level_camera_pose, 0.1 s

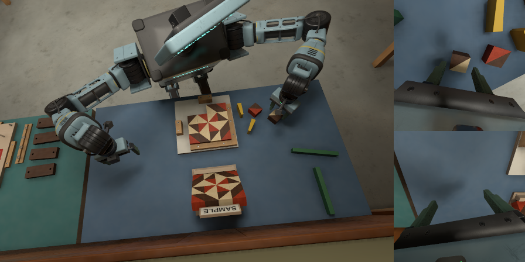R -366 766 220, 0 100 1, 95 0 32, 110. L 296 866 444, -2 100 -1, -68 -1 73, 61. Base. Camera 937, -8 92 39, 100 9 0
R409692305500600501595500532110 L574717361498600499432499573061 B500500500

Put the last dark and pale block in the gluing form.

L574718361
